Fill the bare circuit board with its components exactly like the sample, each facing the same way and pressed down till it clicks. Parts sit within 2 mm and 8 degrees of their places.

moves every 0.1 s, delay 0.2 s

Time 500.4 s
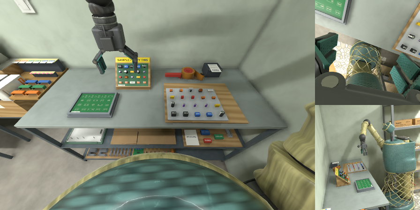C549 R465558347499600501600501507112e570462305

hold
B500500502
B500500506
B500500512
B500500519
B500500526
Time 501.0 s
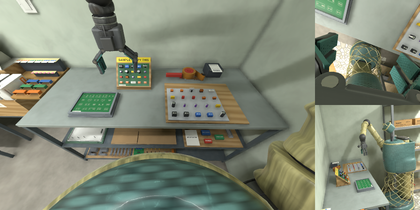C549 R465558347499600501600501507112e570462305

R499500500 B500500532
B500500537
R499499500 B500500542
R499499499 B500500548
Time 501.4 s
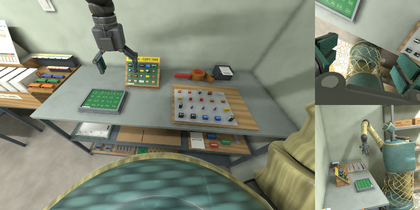C549 R464558347499600501600501507112e569462305

B500500553
B500500558
B500500563
B500500567
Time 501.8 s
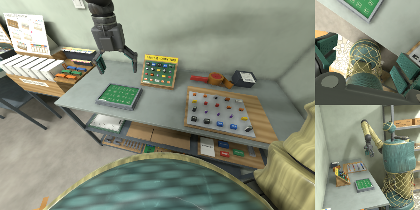C549 R464558347499600500600501507112e569462305

R499500500 B500500570
B500500573
R499499500 B500500576
B500500579
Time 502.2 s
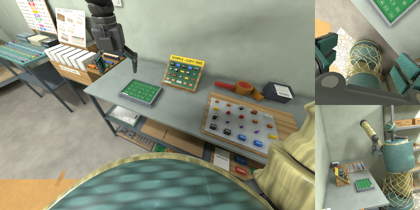C549 R464558347499600500600501507112e569462305

B500500581
B500500582
B500500583
B500500584
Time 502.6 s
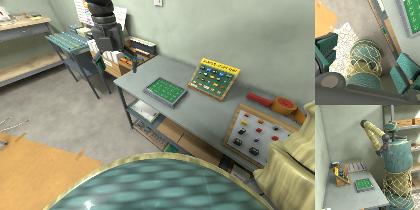C549 R464558347499600500600501507112e569462305

B500500584
B500500583
B500500582
B500500581
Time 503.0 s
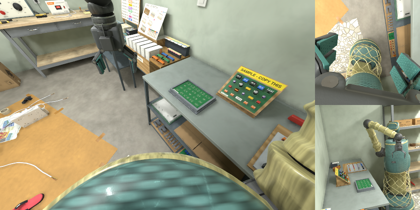C549 R464558347499600500600501507112e569462305

B500500579
B500500577
B500500574
B500500570
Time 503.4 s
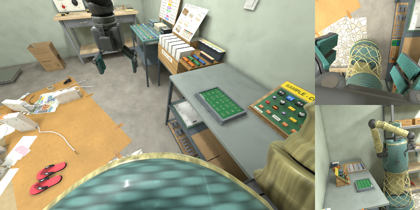C549 R464558347499600500600501507112e569462305

B500500567
B500500563
B500500559
B500500554
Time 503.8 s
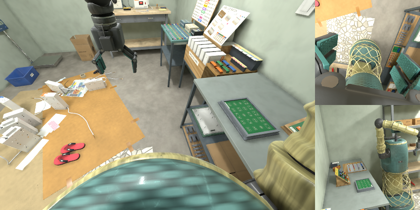C549 R464558347499600500600501507112e571462304

B500500549
B500500544
R501500500 B500500538
B500500532
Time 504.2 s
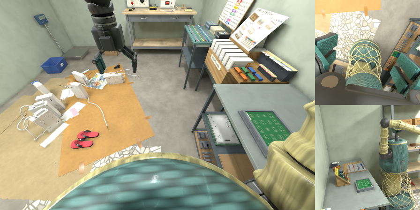C549 R464558347499600501600501507112e569462305

B500500526
B500500520
B500500514
R501499500 B500500508
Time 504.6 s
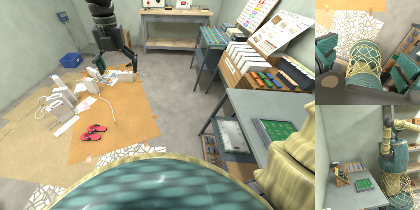C549 R464558347499600501600501507112e569462305

B503500502
B511500500
B523500499
B535500499
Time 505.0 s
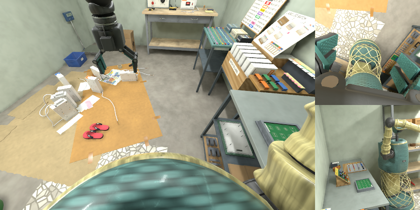C549 R465558347499600501600501507112e569462306

B545500500
B553500500
B559500500
B562500500
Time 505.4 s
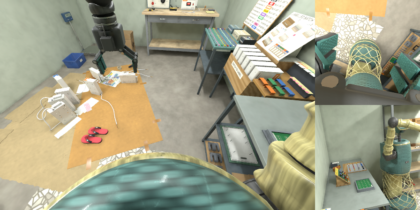C549 R465558347499600501600501507112e570462302

B562500500
B558500500
B552500500
B543500500
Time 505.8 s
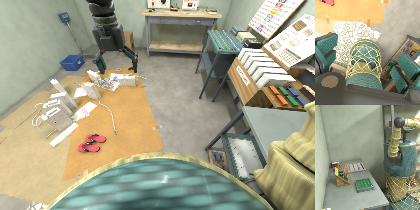C549 R465558347499600500600501507112e570462305

B532500500
B520500500
B508500499
B501500496
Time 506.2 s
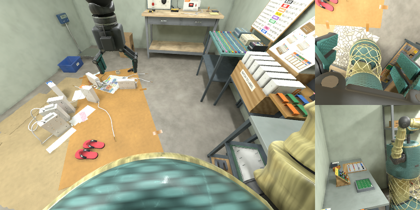C549 R465558347499600500600501507112e570462304

B499500490
B499500483
B499500477
R501499500 B499500471
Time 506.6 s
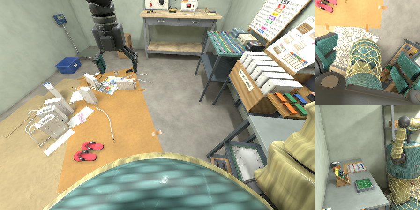C549 R465558347499600501600501507112e570462305

R501499499 B500500465
B500500460
B499500454
B500500449
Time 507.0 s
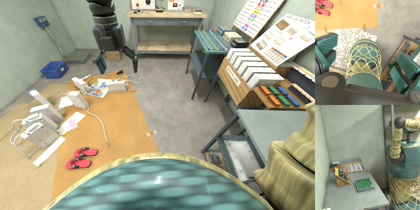C549 R465558347499600500600501507112e570462305

B500500444
B500500439
R501499500 B500500435
B500500432
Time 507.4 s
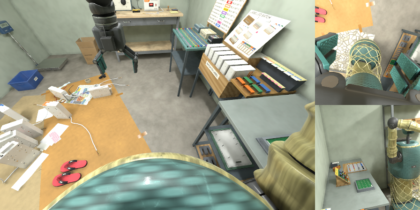C549 R465558347499600500600501507112e570462305

B500500428
B500500425
B500500423
B500500420
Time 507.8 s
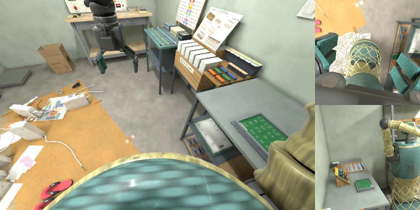C549 R465558347499600500600501507112e570462305

B500500418
B500500417
R500500500 B500500417
B500500416
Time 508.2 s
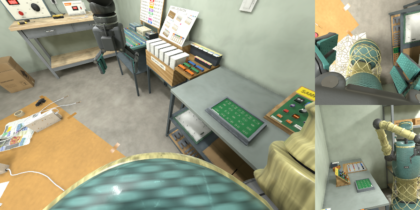C549 R465558347499600500600501507112e570462305

B500500416
B500500417
B500500419
B500500420
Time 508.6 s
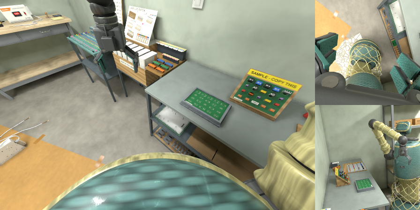C549 R465558347499600500600501507112e570462305

B500500422
B500500425
B500500428
B500500431
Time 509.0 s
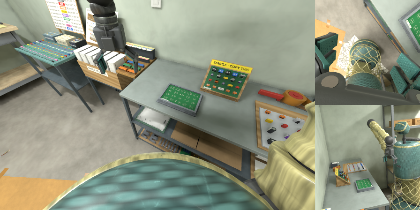C549 R465558347499600500600501507112e570462305

R499499499 B500500435
B500500439
B500500444
B500500449
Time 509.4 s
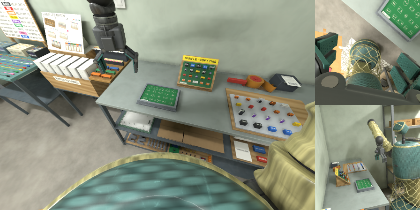C549 R465558347499600500600501507112e570462305

B500500454
B500500459
B500500465
R499500500 B500500471
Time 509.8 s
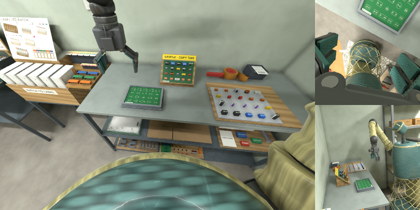C549 R465558347499600500600501507112e569462306

B500500477
B500500483
R498499499 B500500489
hold
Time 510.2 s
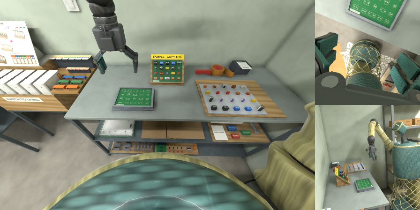C549 R465558347499600500600501507112e570462305

hold
hold
hold
R500500500
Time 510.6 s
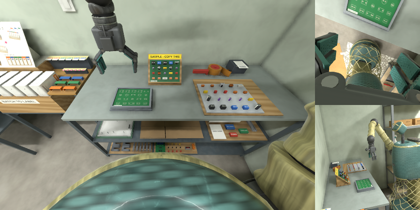C549 R464558347499600500600501507112e569462305

hold
R500502500
R500503500
R503504500500501500500
R508505501500502500460
R516506504500504500460
